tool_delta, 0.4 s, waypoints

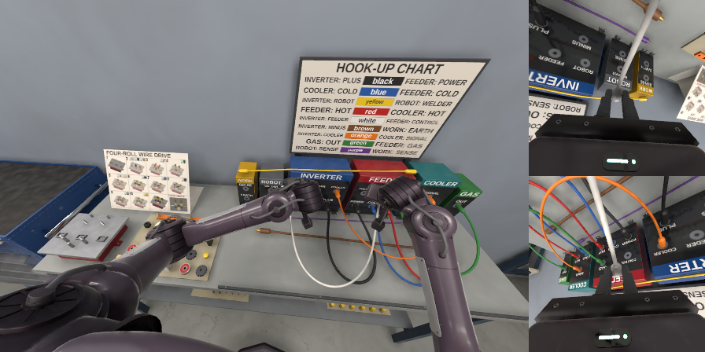R 395 459 397, 37 75 55, -85 3 53, 18. L 72 457 440, -15 67 73, -97 6 -25, 18. Base. Camera 1607, 0 66 75, 100 0 0

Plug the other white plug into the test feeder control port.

R488492554481493479482 L542369510509507523483 B500500500
